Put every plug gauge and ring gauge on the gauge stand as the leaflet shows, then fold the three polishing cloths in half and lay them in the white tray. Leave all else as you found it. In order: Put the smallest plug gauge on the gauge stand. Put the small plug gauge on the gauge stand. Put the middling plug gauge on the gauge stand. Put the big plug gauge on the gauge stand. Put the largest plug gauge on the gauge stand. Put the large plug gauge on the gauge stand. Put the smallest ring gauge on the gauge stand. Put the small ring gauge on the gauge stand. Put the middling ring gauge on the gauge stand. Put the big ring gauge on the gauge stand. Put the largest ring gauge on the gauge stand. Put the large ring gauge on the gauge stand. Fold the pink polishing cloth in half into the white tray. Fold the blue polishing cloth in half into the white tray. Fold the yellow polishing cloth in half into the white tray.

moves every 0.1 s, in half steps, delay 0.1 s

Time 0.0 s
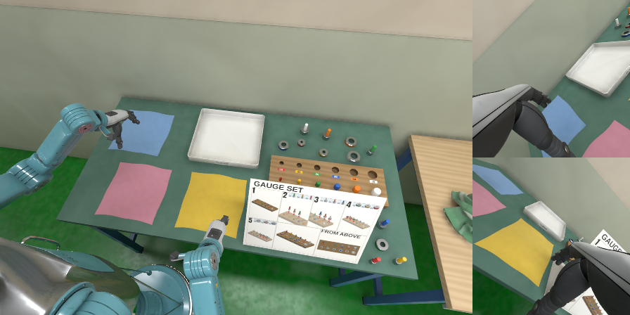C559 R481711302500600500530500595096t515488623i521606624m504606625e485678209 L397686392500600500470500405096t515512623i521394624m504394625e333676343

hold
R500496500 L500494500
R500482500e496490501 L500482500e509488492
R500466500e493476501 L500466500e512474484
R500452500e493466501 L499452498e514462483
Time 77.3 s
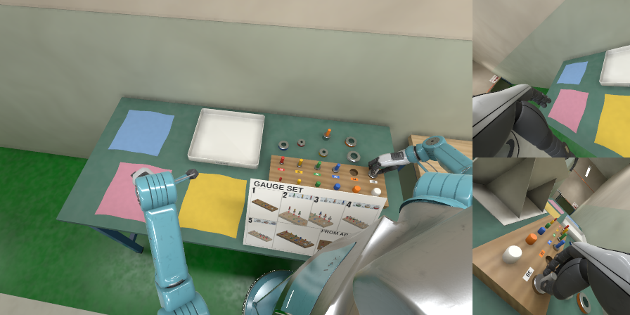C559 R641733375492600503402491516008t515535624i523558625m503557626e656650316 L442661322500600500575500434096t515512623i521394624m504394625e471654247

Rt500490500i499511500m501514499
Rt500492500i499509500m501511499
Rt500495500m501506500
hold
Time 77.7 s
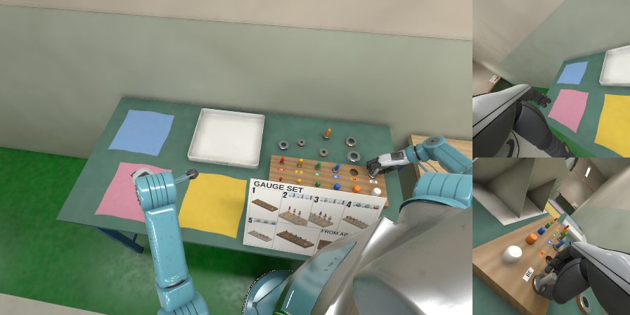C559 R641733375492600503402492516028t515526624i522568625m504569625e656650316 L442661322500600500575500434096t515512623i521394624m504394625e471654247

hold
hold
hold
R500482500
R500462500
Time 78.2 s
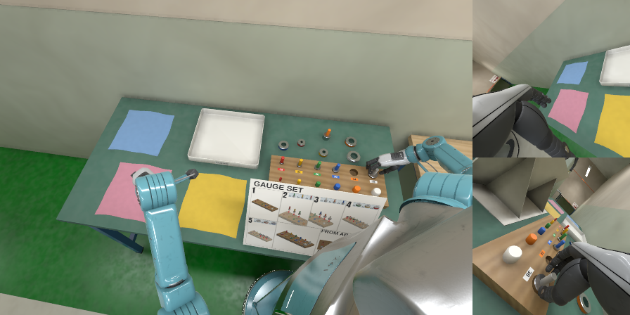C559 R641732375492600503402492516029t515525624i522569625m504570626e656649315 L442661322500600500575500434096t515512623i521394624m504394625e471654247

R498448504
R490444511
R473458534499504502500
R456478557499510502500e492492536
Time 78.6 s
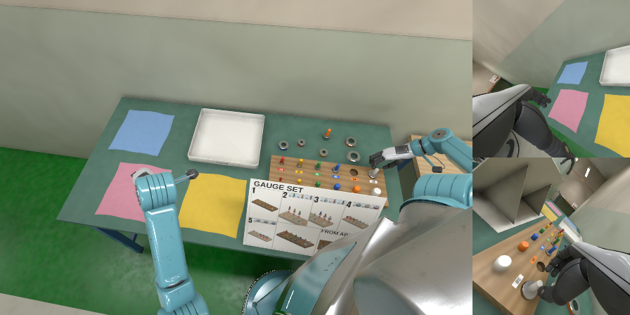C559 R639721378492600503402491517029t515525624i522569625m504570626e660644314 L442661322500600500575500434096t515512623i521394624m504394625e471654247

R445494571499514502500e483500552
R440498578500514500500
R438500581500514500500
R439500580500514500500
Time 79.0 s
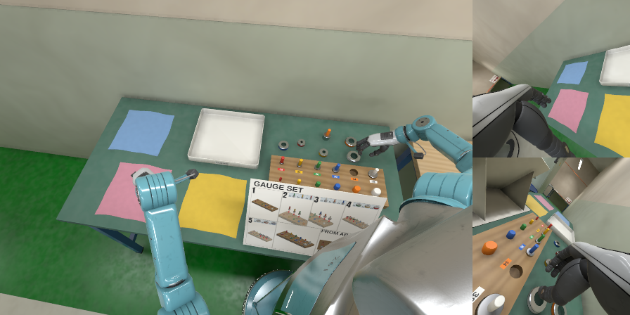C559 R626720394492600503404491527029t515525624i522569625m504570626e654645326 L442661322500600500575500434096t515512623i521394624m504394625e471654247

R446500574500520500500
R452502566501526498500
R460502558500530500500
R466502550500534500500e485496522
